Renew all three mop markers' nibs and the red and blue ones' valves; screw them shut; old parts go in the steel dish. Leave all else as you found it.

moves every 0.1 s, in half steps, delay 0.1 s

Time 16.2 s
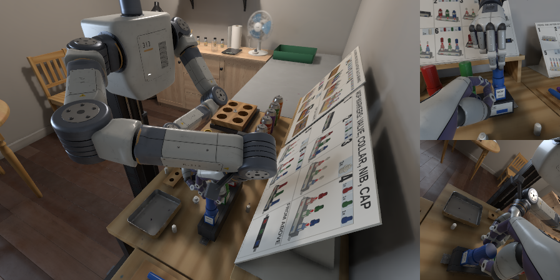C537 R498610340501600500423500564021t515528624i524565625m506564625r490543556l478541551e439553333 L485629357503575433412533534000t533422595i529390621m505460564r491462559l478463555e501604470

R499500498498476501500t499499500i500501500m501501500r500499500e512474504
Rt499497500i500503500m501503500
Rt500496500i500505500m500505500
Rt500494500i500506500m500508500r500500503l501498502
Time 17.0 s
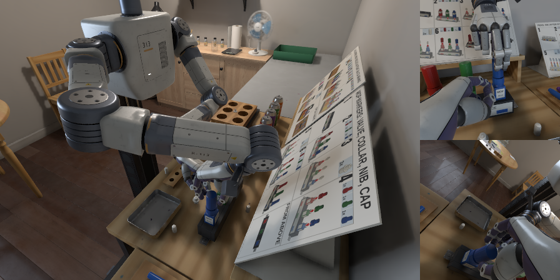C537 R497610339500600499414500550036t514521624i524572625m507572625r490540561l478539556e443547334 L485629357503575433412533534000t533422595i529390621m505460564r491462559l478463555e501604470

R501458502500510500500r500501503e498464497 L506500564
R502464503500530500500r500500502l500500502e491474494 L523502589
R503478508500558500500r500500502l500500502e478494489 L539502587
R506486508502584499500e461504483 L547502560
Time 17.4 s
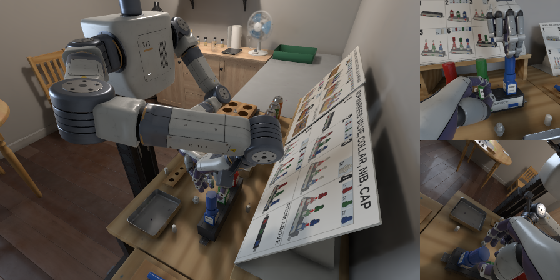C537 R498603340500600499421500561036t514521624i524572625m507572625r490540565l479539558e442542334 L487629370503574433412533534000t533422595i529390621m505460564r491462559l478463555e506606479

R508490511502600499500e444504478 L537500525
R506494513502608499500 L519500506
R506496515502612499500
R507496517502610499500
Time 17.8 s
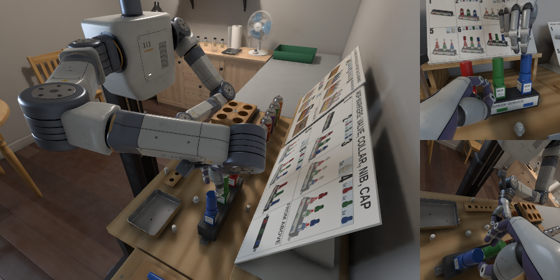C537 R499602342500600499475501597036t514521624i524572625m507572625r490540566l479539559e433543330 L493629375503575433412533534000t533422595i529390621m505460564r491462559l478463555e512605488

R507498517500612500500
R509498516500612500500e402494488
R508500514500610497500e407488492
R506498515500606497500
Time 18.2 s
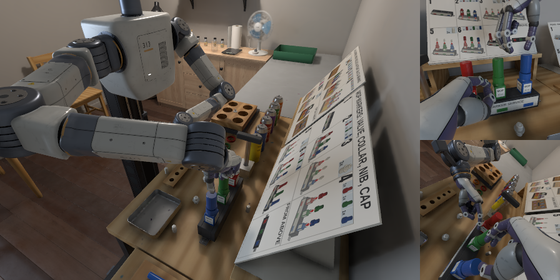C537 R501601345499600499547501588036t515521624i524572625m507572625r490540566l479539559e415543327 L493629375503575433412533534000t533422595i529390621m505460564r491462559l478463555e512605488

R506500515500600497500
R508500514500592497500
R508500514499584498500
R506500513499580498500
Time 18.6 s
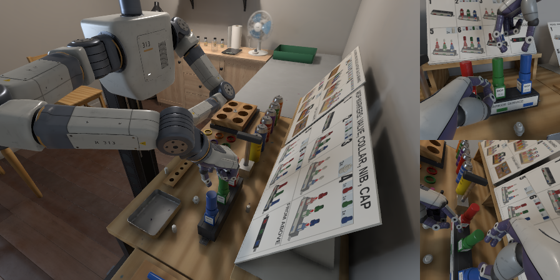C537 R502601348499600500594501535036t515521624i524572625m507572625r490540566l479539559e401541327 L493629375503575433412533534000t533422595i529390621m505460564r491462559l478463555e512605488

R506500513500580500500e498486501
R505502511500580500500e514486500
R506500513500582500500e530490498
R509500513499590498500e549496497
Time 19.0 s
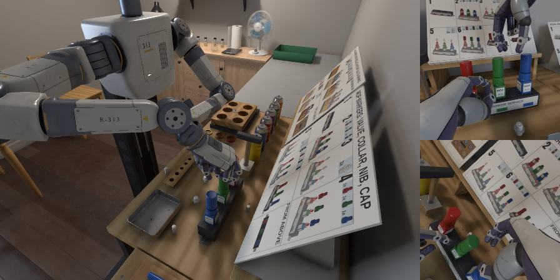C537 R503601350499600500599501490036t515521624i524572625m507572625r490540566l479539559e401539327 L493629375503575433412533534000t533422595i529390621m505460564r491462559l478463555e512606488

R510502515499598498500e575498499
R510502515499604498500e597496503
R511502516500608500500
R511502519501612502500
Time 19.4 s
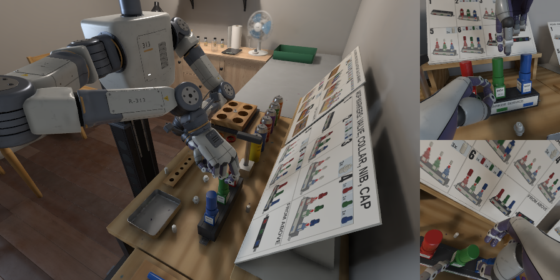C537 R505601353501600500573500431036t515521624i524572625m507572625r490540566l479539559e413538327 L493629375503575433412533534000t533422595i529390621m505460564r491462559l478463555e512605488

R511504519500606503500
R507504517500592503500e607506531
R506504513500568503500
R503502508500538503500
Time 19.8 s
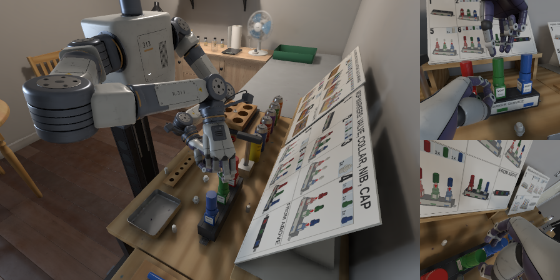C537 R507602356501600500516500401036t515521624i524572625m507572625r490540566l479539559e435539331 L493629375503575433412533534000t533422595i529390621m505460564r491462559l478463555e511605488

hold
R497500500
R497500500500500500500
hold
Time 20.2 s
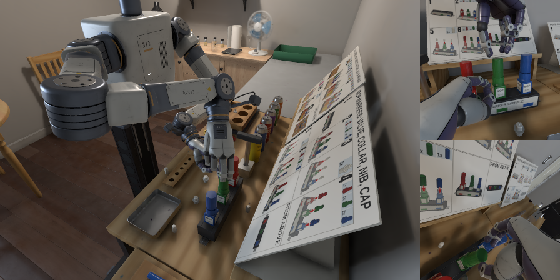C537 R507602357500600500505500400036t515521624i524572625m507572625r490540566l479539559e440540333 L493629375503575433412533534000t533422595i529390621m505460564r491462559l478463555e511605488

hold
R500514500 L500500497
R500528500 L501502494
R500536500 L500502490
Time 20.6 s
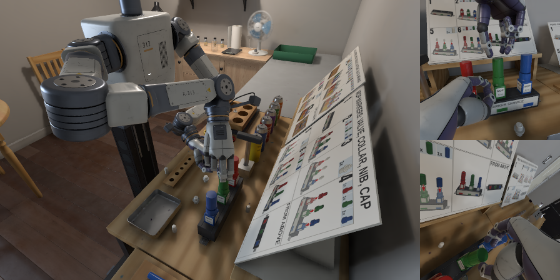C537 R507603357500600500505500400036t515521624i524572625m507572625r490540566l479539559e440540333 L493629375503575433412533534000t533422595i529390621m505460564r491462559l478463555e511605488

R502534499 L501500492
R503526500 L500500493
R501520502 L500500493
R500512500 L500500493
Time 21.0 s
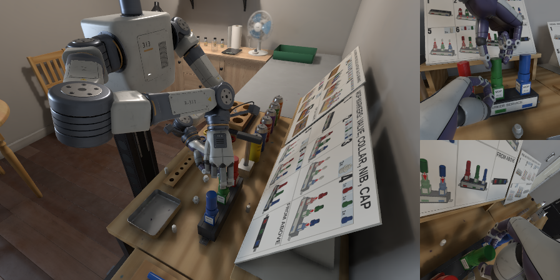C537 R507609357500600500505500400036t515521624i524572625m507572625r490540566l479539559e441543333 L493629373503575433412533534000t533422595i529390621m505460564r491462559l478463555e511605486

Rt500504500i500495500m499495500 L500500493
L500500493
Rt500504500i500495500m500495500 L499500491
R498500501500498500500t500503500i500494500m500495500 L500500490
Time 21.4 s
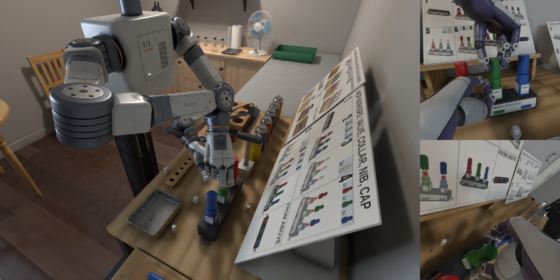C537 R507611357500600500505500400029t515524624i524568625m506568625r490540566l479539559e441544333 L493629372503575433412533534000t533422595i529390621m505460564r491462559l478463555e510605485

Rt500503500i500495500m500495500 L500500490
R500500500500498500500t500501500i500494500m500495500 L502500489
R501500502500498500500t500503499i499497499m500498499 L502500489
Rt501509498i499494498m500496498r500500498l500500499 L505502489
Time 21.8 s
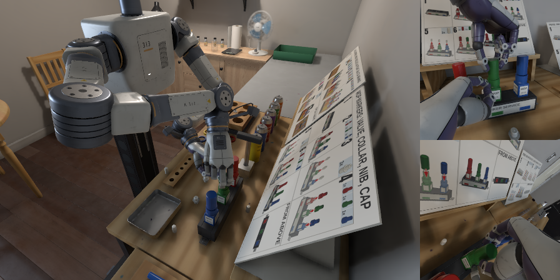C537 R507610357500600500506500400024t515526624i525564626m506565626r490540566l479539559e441544333 L493629370503574433412534533000t533422595i527391622m505460564r491462559l478463555e510605484

R500502500501494502500t502515496i498491497m500492496r500500497l501500497 L509504492i502499500
R500502500501480502500t501514496i498490496m499491496 L511504492i503498499e510492498
R500500500500458500500i498489496r500500497l501501497e469486487 L513504494e512490499
R502500499502426499500r500500497 Li503496498e509492499
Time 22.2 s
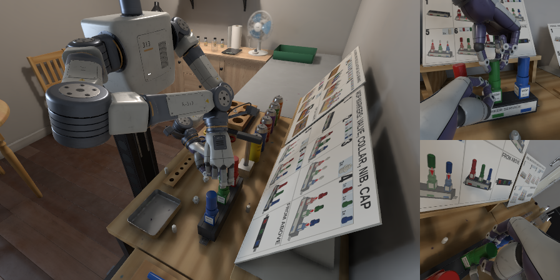C537 R507611357500600500514500401021t516529623i524565626m506564625r490540563l479539556e440544333 L494629370504574432412534532000t533422595i527394622m505460564r491462559l478463555e510605484

R502500499502396499500t498512497l500500498
R500500500502380499500r500500497l500500498 L504506492i503495498
R498500501500376500500e389486480
R498500501500386500500r500501497l500501498
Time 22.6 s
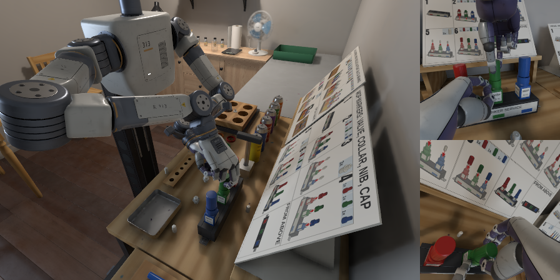C537 R507611357500600500572500431020t515529623i524565625m505565625r491540559l479540554e425542328 L495629370504574432412535532000t533422595i528394622m505460564r491462559l478463555e511604484

R498500501502392499500e428478494 Li502495499e502496496
R498502501502404499500 Li502494498
R500500500502416499500t502512497r499501499l500501499 Li502493498
R500500500502426499500 Li503492498
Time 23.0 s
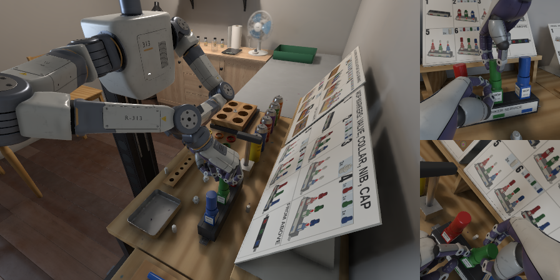C537 R507610357499600499600501499021t513529624i524564625m505565625r490541557l479541552e410537327 L495629370504574432412534532000t533422595i529393622m505460564r491462559l478463555e511604484

R500502500502430499500
R500502500503430500500i499492498r500501499e508490501 L504504495i503491497
R500502500503430500500 L503504498i503494497
R501500502503430500500 L506502501i502495498e505496504
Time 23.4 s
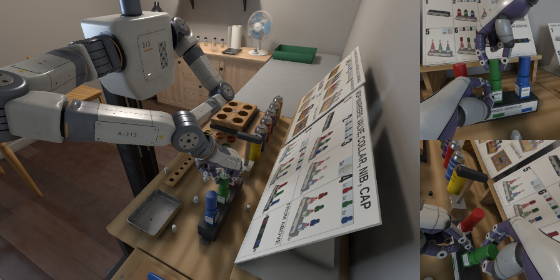C537 R507610357499600499592501538021t513528624i524563625m505565625r490542556l478541551e410536327 L494629370504574433412534532000t533422595i529391623m505460564r491462559l478463555e511605484

R501500502502424499500 L503500505i502495497e505490507
R501500502502410499500 L498500511i502493497
R500500500500398500500 L494502519i501495497
R502500499500388500500e587522513 L495500518i499502501
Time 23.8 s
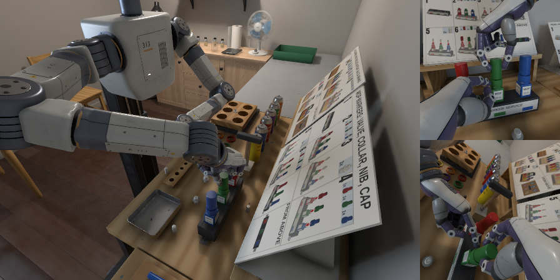C537 R506610357500600500552500585020t515528624i524563625m505564625r490543556l478541551e419541327 L494629372503574433412534533000t533422595i531385619m505460564r491462559l478463555e511605486

R503500500500380500500 L498500514i498504502
R503500500500376500500e611508530 Li498505502
R502500499500376500500
R500500497498376501500e605496542
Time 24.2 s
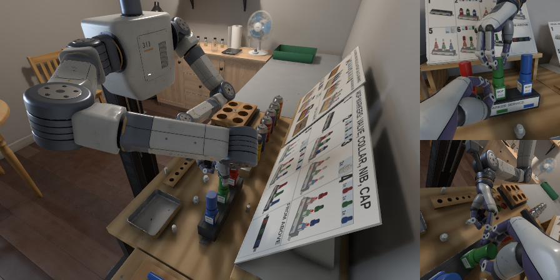C537 R507610357501600500485500599020t515528624i524563625m505564625r490543556l478541551e434543330 L494629374503575433412533534000t533422595i529390621m505460564r491462559l478463555e512605487

R499500498498382501500
R502500499497398502500
R502500499497420502500t501510497i498494498m501495498e549492529
R500500497498452501500t500503500i500498500m500499500 L500500500
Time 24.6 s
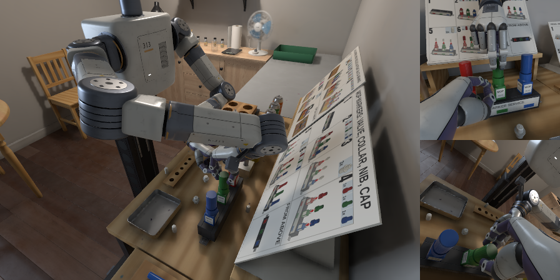C537 R507610357500600501422500563020t515528624i524563625m505564625r490543556l478541551e450543338 L494629374503575433412533534000t533422595i529390622m505460564r491462559l478463555e512605487

R500500497497480500500t500499500i500501500m500501500
Rt500497500i500503500m499503500
Rt500495500i500506500m500506500r500500501
Rt500494500i500508500m500507500r500498503l500499504
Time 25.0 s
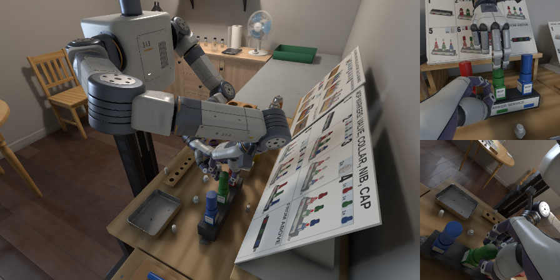C537 R507610357500600500414500551028t515524624i524567625m505567625r490542556l478541551e454542340 L494629374503575433412533534000t533422595i529390622m505460564r491462559l478463555e512605487

Rt500497500i500506500m501505500r500498506l500499503
Ri499502500r500499504l500498506
R499486498 L499500516
R499464498r500500502l501499504 L499500540
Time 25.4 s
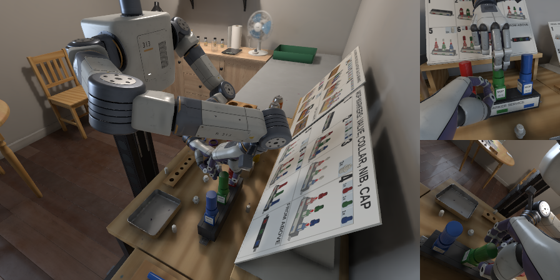C537 R507610357500600500414500551036t515521624i524572625m506572625r490541561l478539556e454542340 L494629374503575433412533534000t533422595i529390622m505460564r491462559l478463555e512605487

R501456502500514500500 L509500569e522502560
R502466506500536500500r500500502 L526500589e534494584
R504478509500566500500r500500502 L539500580e536486583
R505484511500590500500r500500502 L543500551e528484561
